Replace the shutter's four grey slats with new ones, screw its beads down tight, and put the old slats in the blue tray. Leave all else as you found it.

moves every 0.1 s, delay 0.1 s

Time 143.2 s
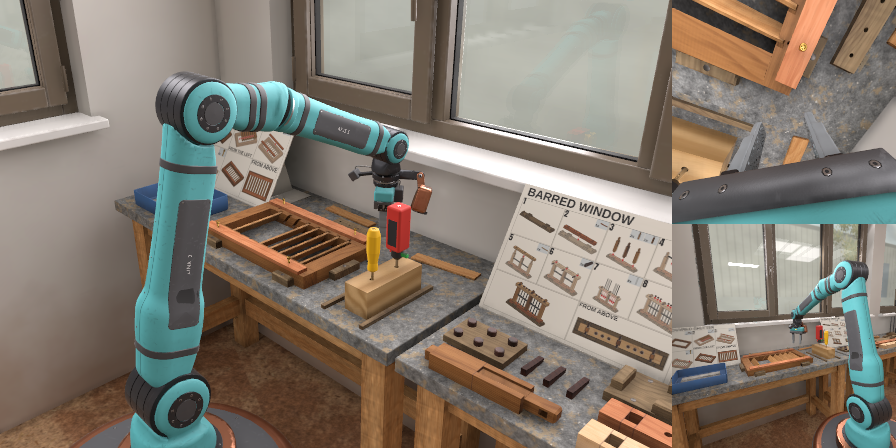C524 R537679632499600503524498597051

R571517479498530500500
R566516480498528499500
R558515482498524499500
R543511486498518499500
R530507491499512499500
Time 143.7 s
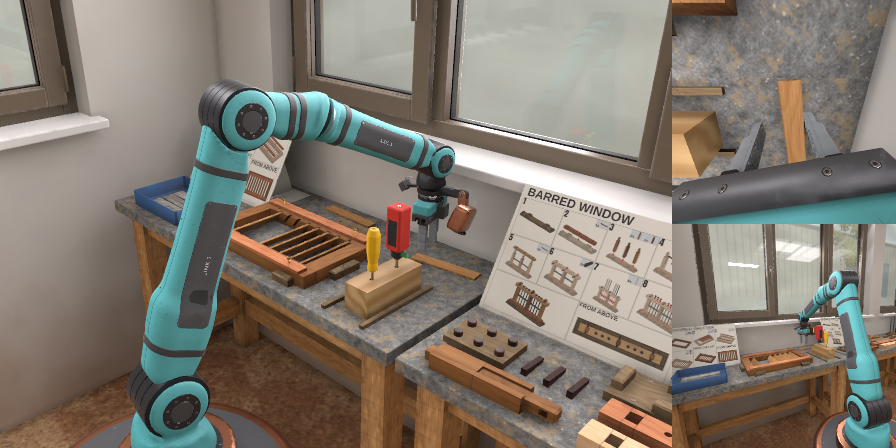C524 R561685626499600500555500583051

R516503495500507499500
hold
hold
hold
hold
R500503498
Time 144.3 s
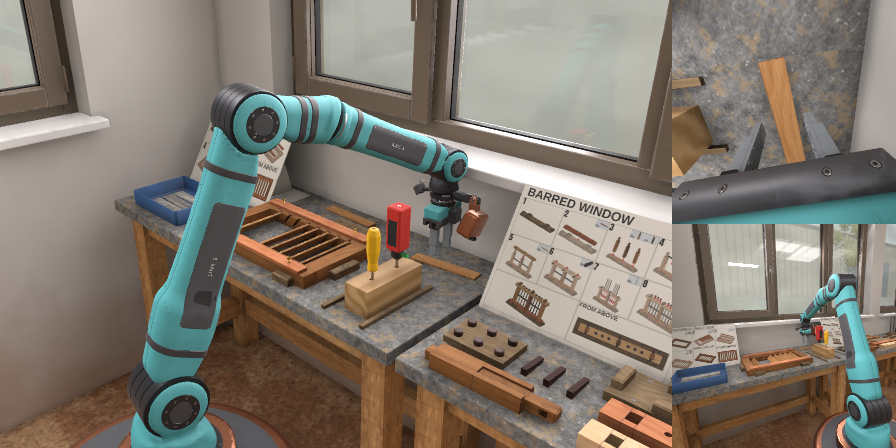C524 R567687624500600500562500578051

R502510497
R504522495
R505532495
R503529496
R501519497
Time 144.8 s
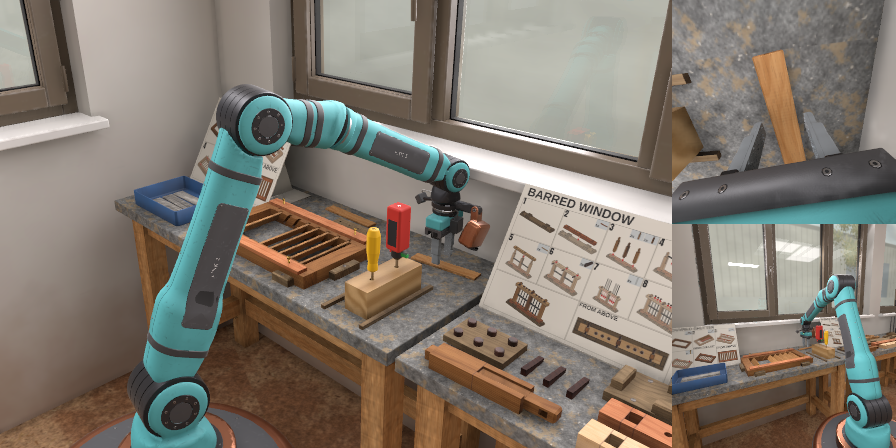C524 R569694623500600500562500578051

hold
R499502499
hold
R499499500500500500460
R499499500500500500460
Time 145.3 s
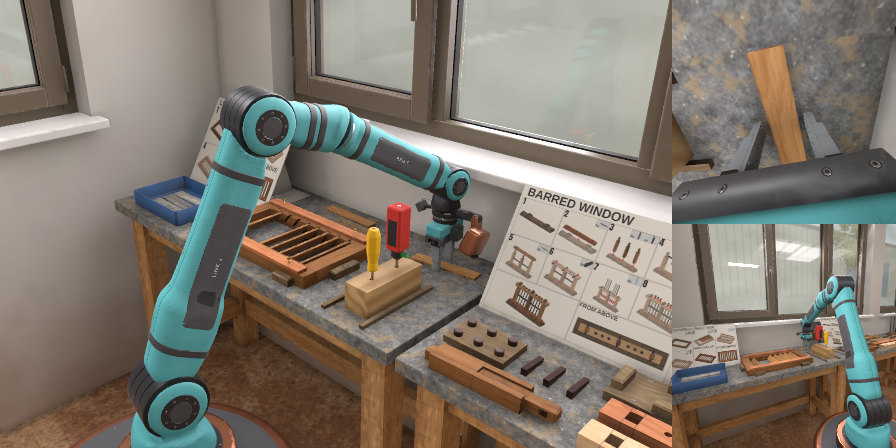C524 R569698622500600500562500578045

R499499500500500500460
R499499500500500500490
R499499499500500500490
R499499499500500500490
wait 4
R499493500
R498486500
R490474501498497500500
R479465502495494500500
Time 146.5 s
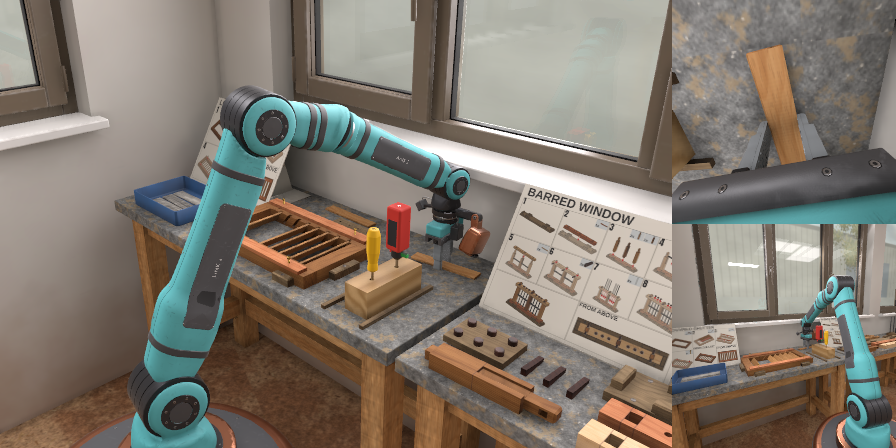C524 R569697622500600500562500578035

R462461504492488499500
R447460505488484499500
R436461507486480499500
R433462507485479500500
R432462508485478500500
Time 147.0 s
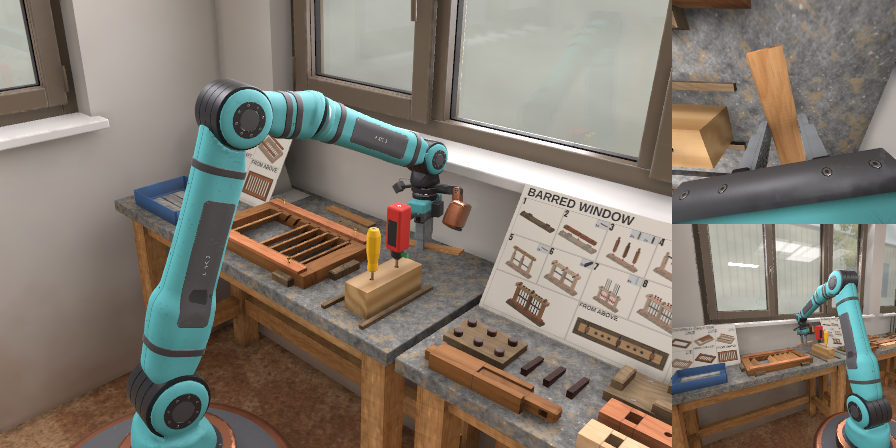C524 R551681625503599486546511588035

R432463508485478500500
R431463509485478500500
R431464509484478500500
R430470511483478500500
R430476514483476500500
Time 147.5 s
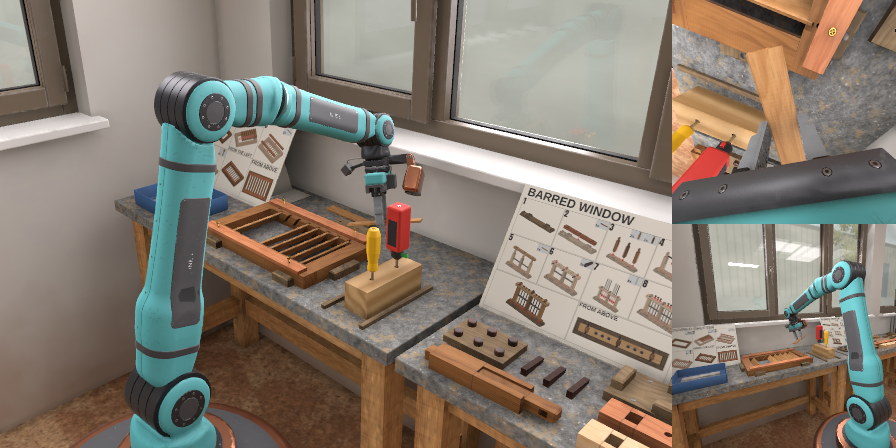C524 R527668628510595469521528594035

R429487519482475500500
R430496523482474500500
R432508527482474500500
R435515529482475499500
R437522530482475499500
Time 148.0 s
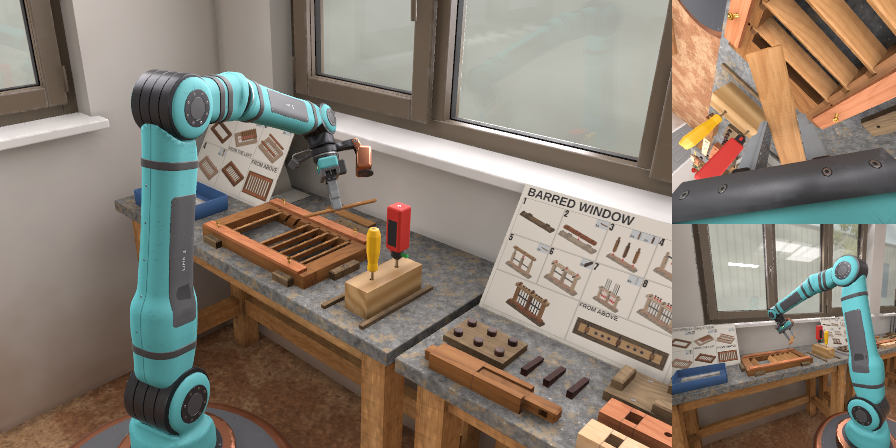C524 R499663635525585453490551586035

R438525532482475500500
R438526532482475500500
R440527532483475500500
R445526530485478500500
R454525526488482500500
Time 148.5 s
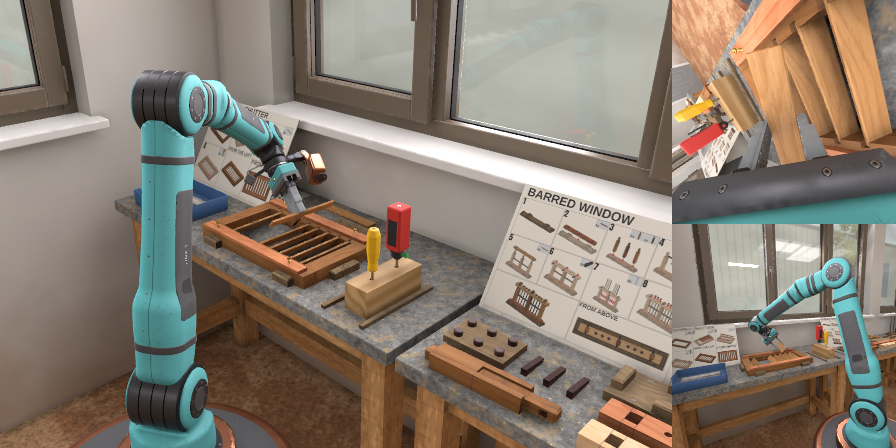C524 R472674649546570445462572559035

R467522519492488500500
R480519512
R490512506
hold
hold
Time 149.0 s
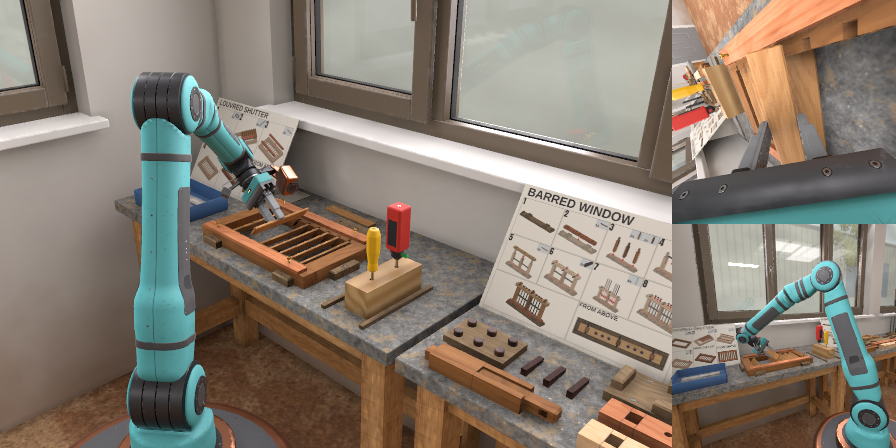C524 R461682656554564446455577546035

R500500500500500500500
hold
R500499499
hold
hold
hold
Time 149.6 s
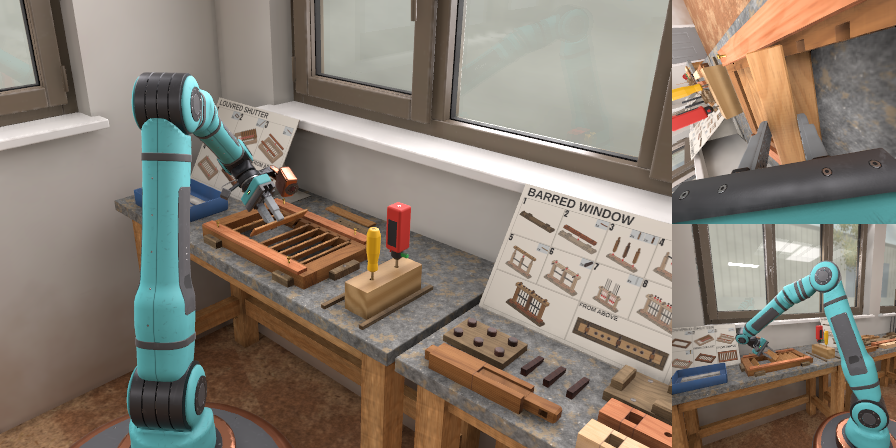C524 R461682656554564446455577546035

R501498499
hold
hold
R500499499
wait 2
R498503501
R496507504
R495510506
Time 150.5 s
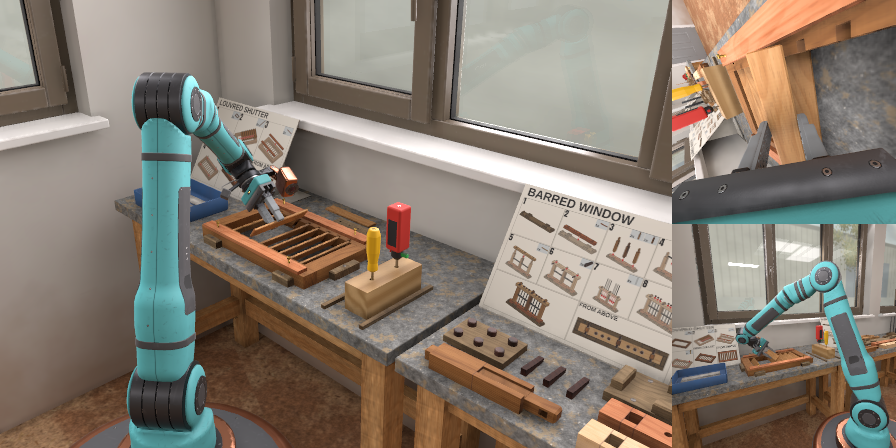C524 R460683656554564446455577546035

R494511507
R494510506
R494509505
hold
R498503501
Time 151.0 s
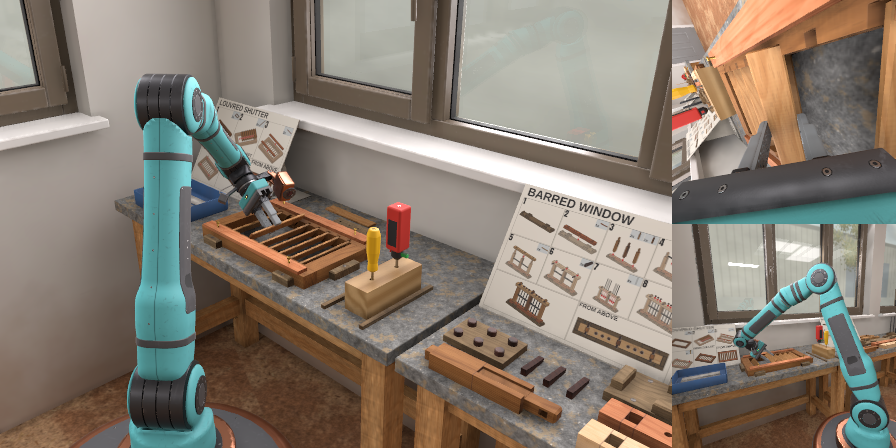C524 R458687659554564446455577546035

hold
hold
R501498499499500500510
R501498499500500501505
R500500499505500505500
R499504500510500510500
